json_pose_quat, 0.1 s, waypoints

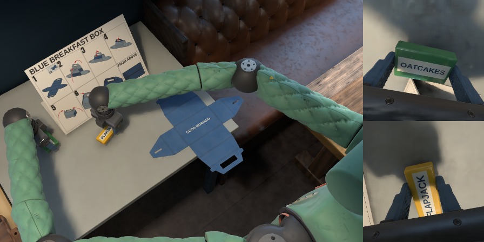R 785 407 36, 0 0 -100, -88 -48 0, 39. L 853 641 46, 7 -20 -98, 95 31 0, 83. Camera 31 549 1387, 42 -26 -87, -50 -86 1
{"right": {"position": [0.785, 0.407, 0.036], "rotation": [0.000, 0.859, -0.512, 0.000], "gripper": 0.039}, "left": {"position": [0.853, 0.641, 0.046], "rotation": [0.086, 0.586, 0.803, -0.060], "gripper": 0.083}}

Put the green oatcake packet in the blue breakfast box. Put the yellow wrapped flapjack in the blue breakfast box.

{"right": {"position": [0.777, 0.384, 0.067], "rotation": [0.001, 0.858, -0.514, -0.003], "gripper": 0.034}, "left": {"position": [0.820, 0.604, 0.074], "gripper": 0.079}}
